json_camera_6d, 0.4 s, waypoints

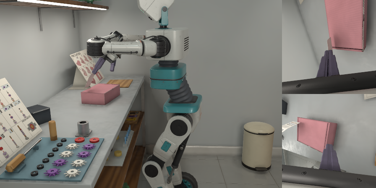R -206 -174 2048, -14 94 -31, 26 33 91, 0. L -285 -137 1767, -56 74 37, 78 62 -8, 0. Base. Camera 512, -3 -97 -25
{"right": {"position": [-0.206, -0.174, 2.048], "rotation": [-0.956, -0.045, 0.289, 0.259, 0.333, 0.907], "gripper": 0.000}, "left": {"position": [-0.285, -0.137, 1.767], "rotation": [0.289, -0.248, 0.925, 0.777, 0.625, -0.076], "gripper": 0.000}, "base": [0.000, 0.000, 0.000]}

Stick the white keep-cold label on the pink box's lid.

{"right": {"position": [-0.206, -0.174, 2.048], "rotation": [-0.956, -0.045, 0.289, 0.258, 0.334, 0.906], "gripper": 0.000}, "left": {"position": [-0.248, -0.147, 1.877], "rotation": [0.293, -0.252, 0.922, 0.664, 0.748, -0.007], "gripper": 0.000}, "base": [0.000, 0.000, 0.000]}
